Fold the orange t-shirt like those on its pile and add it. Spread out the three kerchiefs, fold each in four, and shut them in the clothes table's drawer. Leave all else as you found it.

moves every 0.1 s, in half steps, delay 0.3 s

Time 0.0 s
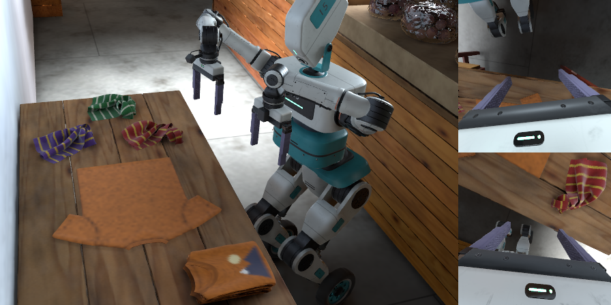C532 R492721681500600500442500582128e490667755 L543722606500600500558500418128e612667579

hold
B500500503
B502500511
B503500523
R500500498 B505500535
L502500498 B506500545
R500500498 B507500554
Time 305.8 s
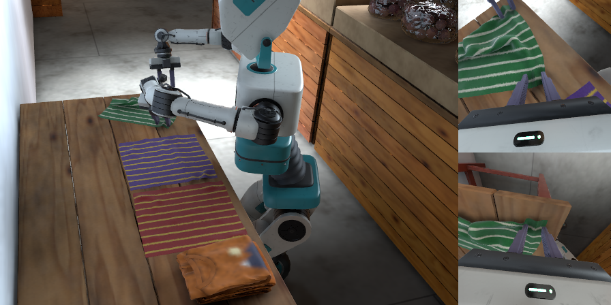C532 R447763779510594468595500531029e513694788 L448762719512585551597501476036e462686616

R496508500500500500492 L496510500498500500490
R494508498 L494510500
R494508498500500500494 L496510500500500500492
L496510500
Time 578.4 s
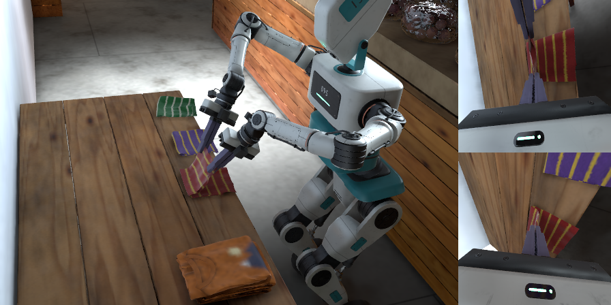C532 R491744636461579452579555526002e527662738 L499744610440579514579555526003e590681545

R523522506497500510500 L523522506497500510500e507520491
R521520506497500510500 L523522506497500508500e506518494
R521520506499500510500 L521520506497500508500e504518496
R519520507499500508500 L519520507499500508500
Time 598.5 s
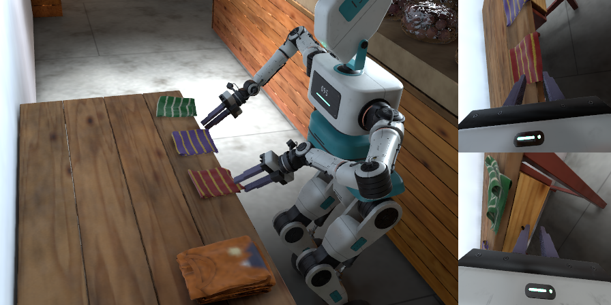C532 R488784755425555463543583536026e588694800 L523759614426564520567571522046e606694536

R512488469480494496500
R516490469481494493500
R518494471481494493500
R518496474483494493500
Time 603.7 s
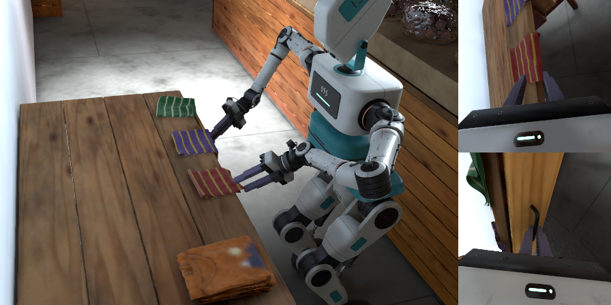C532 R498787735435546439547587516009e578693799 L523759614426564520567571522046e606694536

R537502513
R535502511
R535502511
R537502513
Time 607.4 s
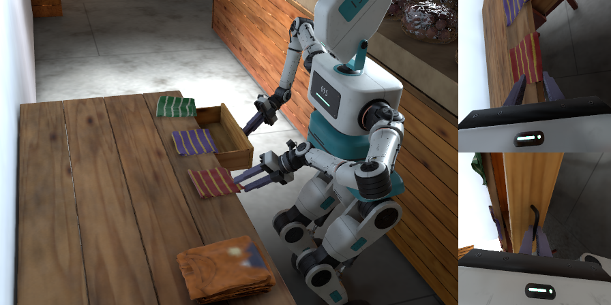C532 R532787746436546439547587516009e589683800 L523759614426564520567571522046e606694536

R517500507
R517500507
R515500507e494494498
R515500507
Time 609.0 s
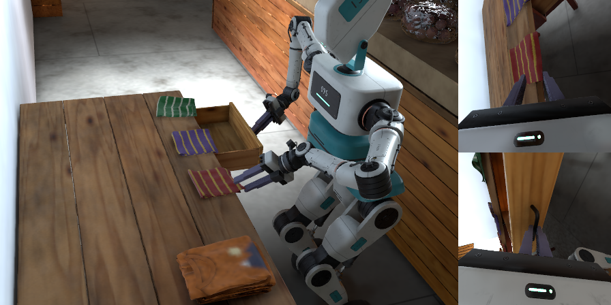C532 R542787749436546439547587516009e587681799 L523759614426564520567571522046e606694536

R517500509e492498499
R515500509e490498499
R515500509e492498499
R517500509
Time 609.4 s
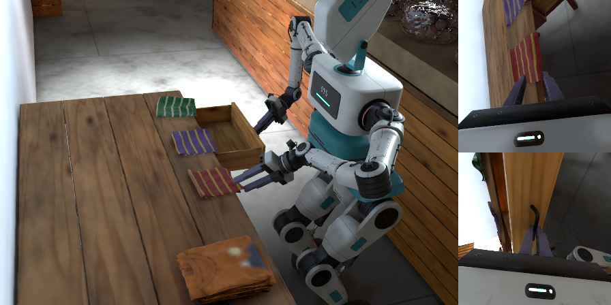C532 R544787750436546439547587516009e586681799 L523759614426564520567571522046e606694536

R515500509
R515500509
R517500509
R517500509
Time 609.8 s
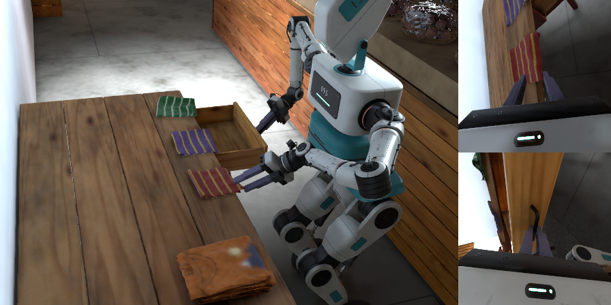C532 R546787751436546439547587516009e585681799 L523759614426564520567571522046e606694536

R517500509e492498499
R517500509e490500499
R515500509e492500499
R515500509e492498499
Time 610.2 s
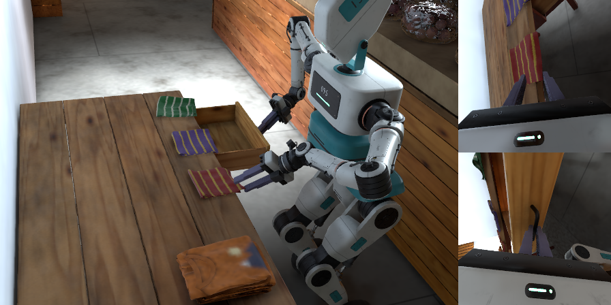C532 R549787751436546439547587516009e584681799 L523759614426564520567571522046e606694536

R515500509
R517500509
R517500509
R517500509
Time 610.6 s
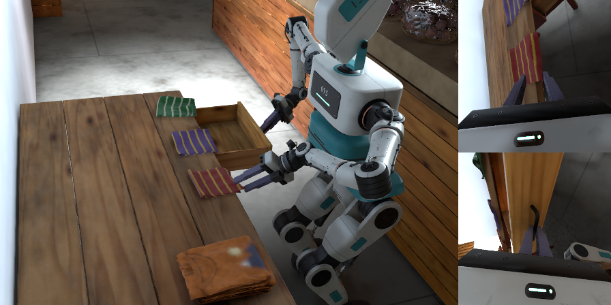C532 R551787752436546439547587516009e583681799 L523759614426564520567571522046e606694536

R515500509
R515500509
R513500507
hold
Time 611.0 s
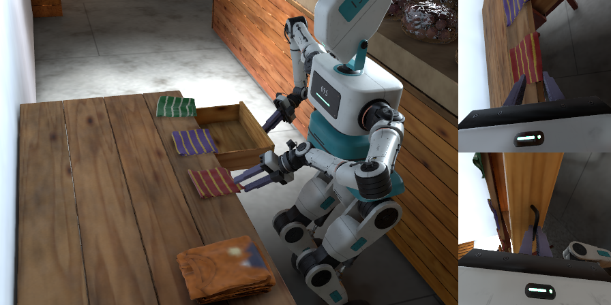C532 R553787753436546439547587516009e582682799 L523759614426564520567571522046e606694536

R506500506
hold
hold
R500500500500500500500
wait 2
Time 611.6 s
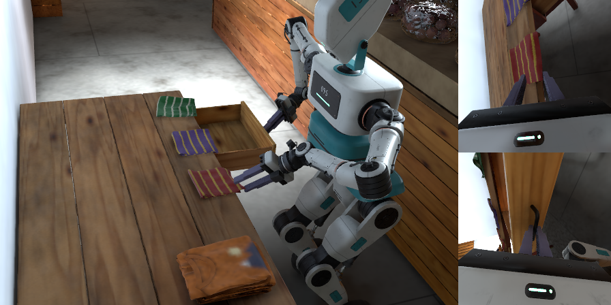C532 R554787753436546439547587516009e582682799 L523759614426564520567571522046e606694536

hold
R500500500500500500510 L516494501502498494500
R500500500500500500514 L530486500503498488500
L525478490501498486500
R500500500500500500509 L515476481501498486500
L508474475501496486500
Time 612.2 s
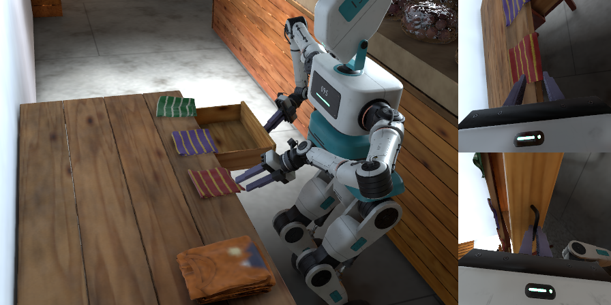C532 R554787753436546439547587516015e582682799 L527758614429567521570567523046e607692535

R502498502 L506472471499496488500
R509494509 L506470469499498488500
R518488519500500498503 L506468469499498486497
R522482522e494486496 L504468470499496486500
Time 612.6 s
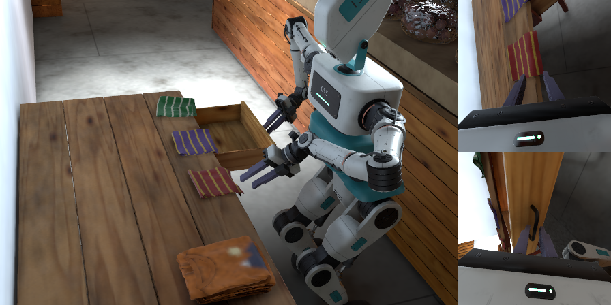C532 R555787753436546439547587516024e582682799 L529752609435574519576560525046e612686534

R522476520500500500504e490484495 L502470470499496486500
R517466515 L504472470499496488500e516476501
R513454511500500500504 L504470470499498490500
R502448504 L504470470499498492500
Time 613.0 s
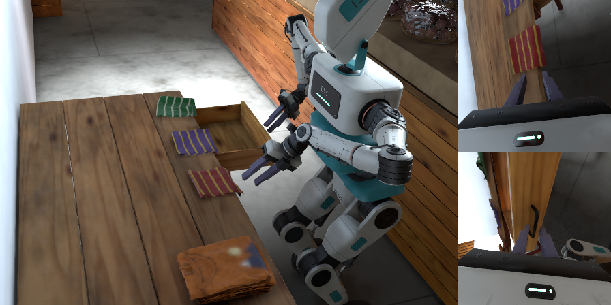C532 R559783758436547439548586516031e581679798 L530745602443580517581552527043e617680534

R487446493498500502500 L502472472499498492500
R467440468489496507500 L500472470497498490500
R450438448481492510504 L500470472497498492500
R452446448483492509500 L502472472499498492500
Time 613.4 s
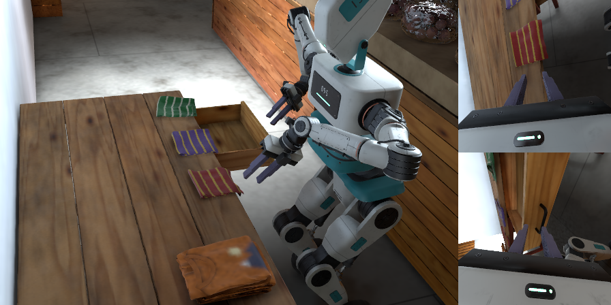C532 R559772758436547439548586516035e584668796 L531739596448584516584546528043e621677533

R465454459489494507500 L500472470499498492500
R471458466491494507500 L500472470499498492500
R473460468492494507504 L500472470497498492497
R475460468492494507500 L498472470497498492500
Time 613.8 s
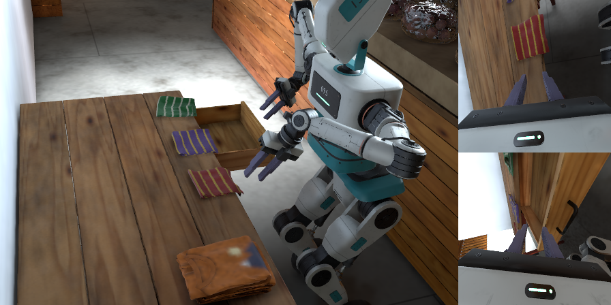C532 R550760748437536431542590508039e586661793 L531732589453587515586541529043e623676533

R475458466495494508500 L498472470497498492497
R477456468497492508500 L497472468497498492500
R479456468497492508500 L497472468497498492500
R482456469499494510500 L497472468499498490500
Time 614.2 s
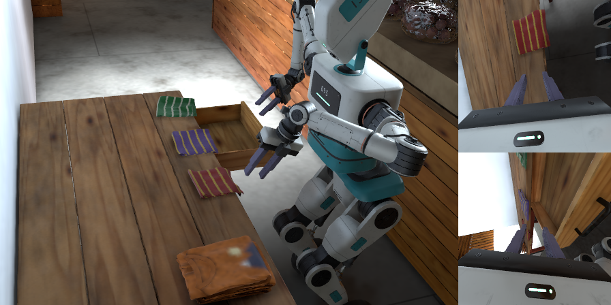C532 R544751741438529427537593505043e587656791 L531726583458590513588536529040e623674534

R482456471499496510503 L496472470499498490500e491482507
R484458473501498510500 L495474468497498492500e492482507
R486462477503498510500 L496476470498498494500e491486507
R491476487 L497484482500500496500
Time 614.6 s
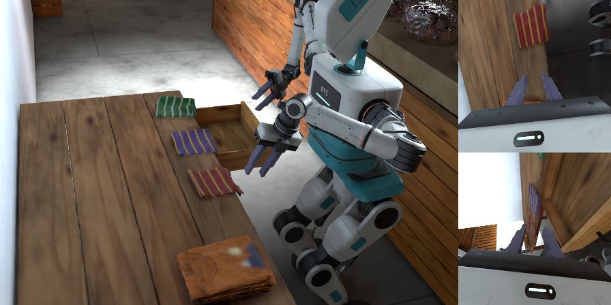C532 R540743735440525424531595506043e589652789 L531721576464592513590531530040e621672535

R498492496500500502500
hold
hold
hold
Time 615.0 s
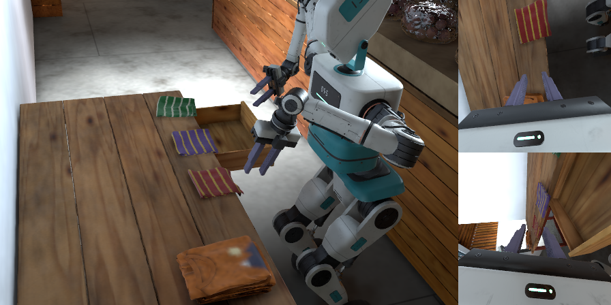C532 R538736731440523423526596508046e592647786 L530716571467594512591528530040e620669536

hold
hold
hold
L502500500
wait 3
R498502500
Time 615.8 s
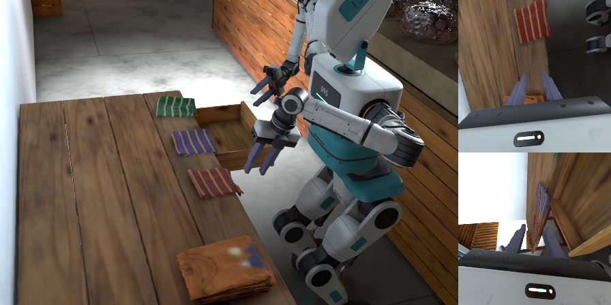C532 R538736731440522423526596507046e592647786 L530717572467594512591528530040e620669536

R496504498500500498500
R490510497498502496500e509512509
R481516493497504492500e513520515
R473520490495504490500e509524517
R467524487495506486500e507530517 L500502500
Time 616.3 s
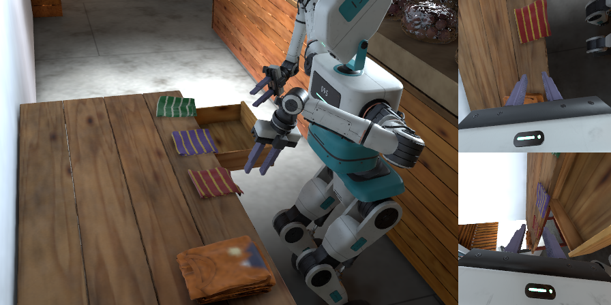C532 R537737730440523423528596507046e592648787 L530716572467594512591528530040e620669536

R459528483495506484500e510536521
R452530478495508482500e508544523
R444530474492510479500e506550526
R437524469492510477500e502554524
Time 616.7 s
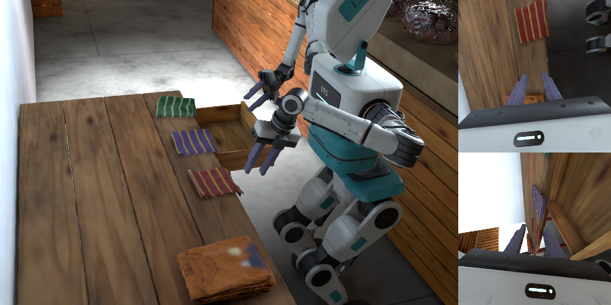C532 R530742727439525425537593502046e594655791 L530717572467594512591528530040e620669536

R433520465492510477500e496558522
R433516459492510475500e490562521
R432512453496510476500e481568518
R434506451500508478500e475568514
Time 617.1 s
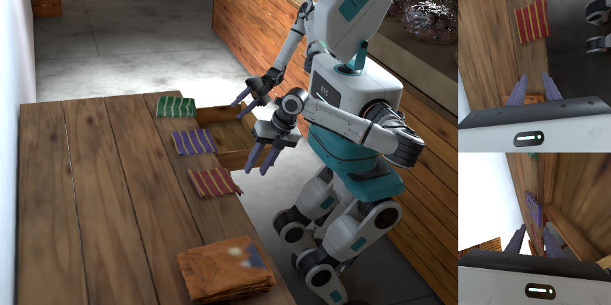C532 R518748721439530427550587494046e595664795 L530717572467594512591528530040e620669536

R438502447503506482500
R440498447509504485500
R447492444515500489500
R452482446517498493500
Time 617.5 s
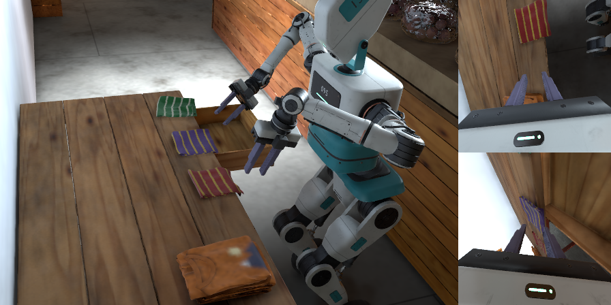C532 R503750711441539429563577489046e590678799 L530717572467594512591528530040e620669536

R454474451520498494500
R460468457522500496500
R467460462522500498500
R471456468522500500500e436504473 Le502500500
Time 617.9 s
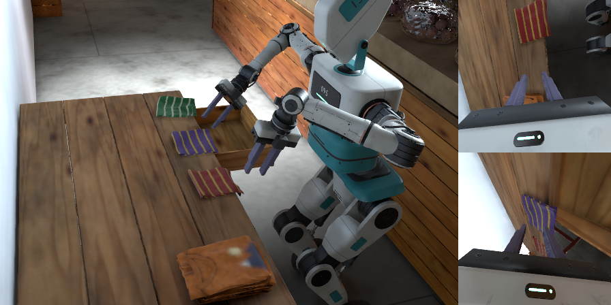C532 R491747697445552435570572499046e574692797 L530717572467594512591528530040e620669536

R476452474522502500500
R476444480524504504500
R485448485522504504500
R489454493518504505500e460478475 Le502500500
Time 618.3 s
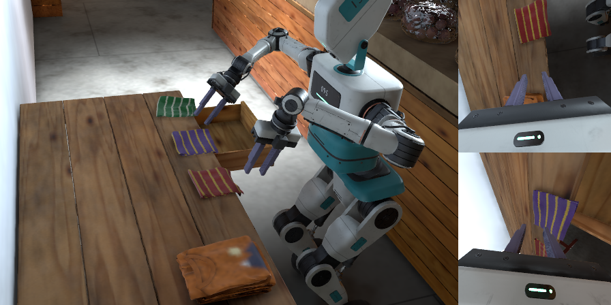C532 R485737690445563444570571510046e560694792 L530717572467594512591528530040e620669536

R492456497516504505500e468474476
R496462498514504505500e474480480
R498470498510504503500e481486485
R498478500508502503500e487486489
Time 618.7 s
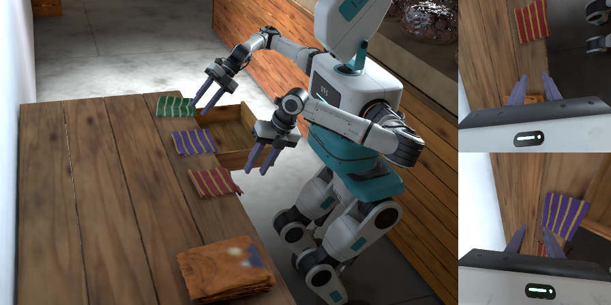C532 R482728687442568455568571518046e552691787 L530717572467594512591528530040e620669536

R498488500
R498494500
hold
R500500500
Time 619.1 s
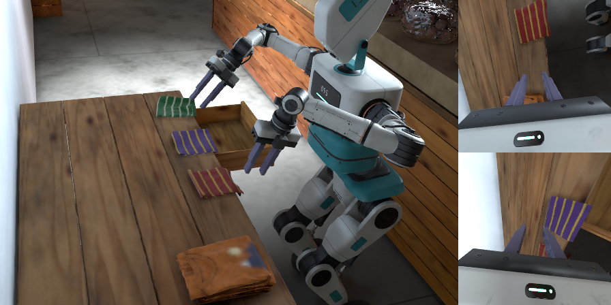C532 R482721687439569461567571522046e548687783 L530717572467594512591528530040e620669536

hold
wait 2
B496500500
B485500500
B470500499
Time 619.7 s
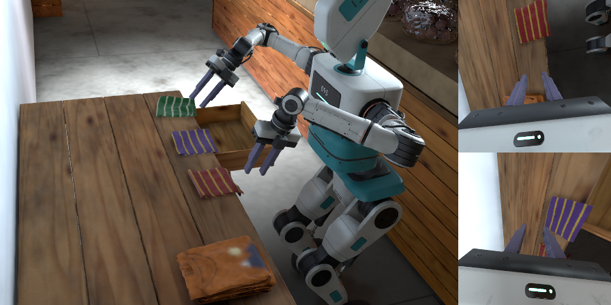C532 R482721687439569461567571522046e548687783 L530717572467594512591528530040e620669536

L504496502498500500500 B459500499
B458500499
B466500500
B482500500
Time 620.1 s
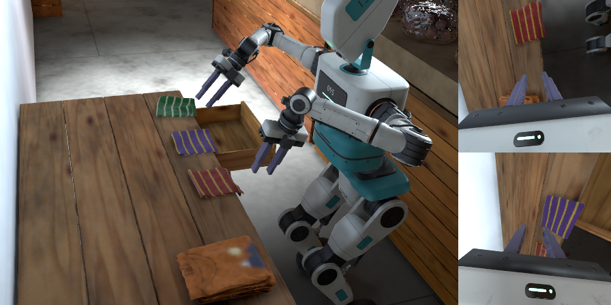C532 R492721691439570461567571522046e559687787 L541717575468594511591528530040e630669539

hold
hold
hold
hold
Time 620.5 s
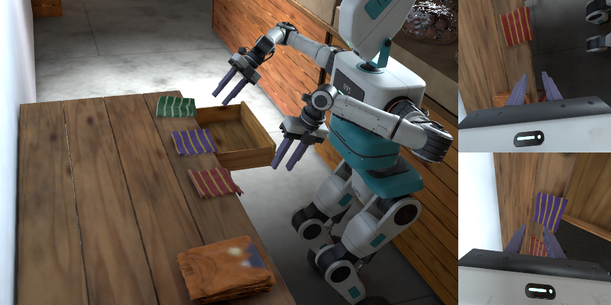C532 R502721694439569461567571522046e568687790 L550716578467594511591528530040e639669542

hold
hold
R500502500 L500502500
R500510500e500510500 L500510500e500510500
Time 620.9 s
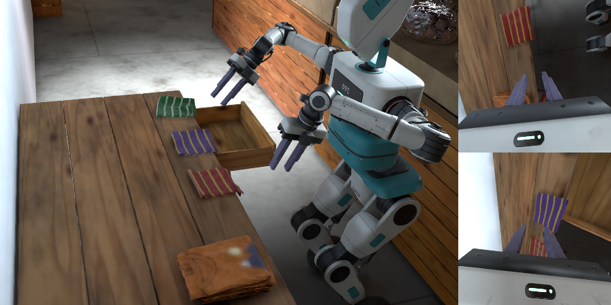C532 R501721694439569461567571522046e567687789 L549717578468594511591528530040e639668542

R500524500e500524500 L500524500e500524500
R500538500e500536500 L500538500e500538500
R500548500e500544500 L500548500e500544500
R500552500e500548502 L500552500e502548498
R500546500e500544500 L500546500e500544498
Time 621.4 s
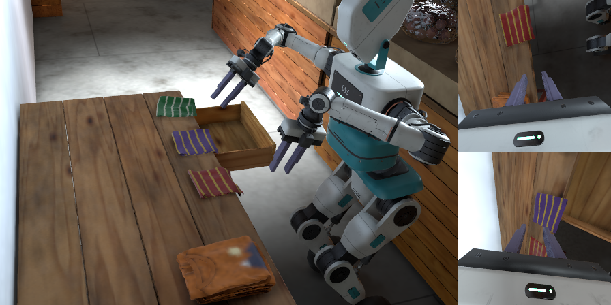C532 R501725694439569461567571522046e567691790 L549720578468594511591528530040e639673542

R500536500e500536500 L500536500e500538500
R500536500e500536500 L500534500e500536502
R500542500e500542500 L500542500e500542500
R500542500e500542500 L498542500e500542500
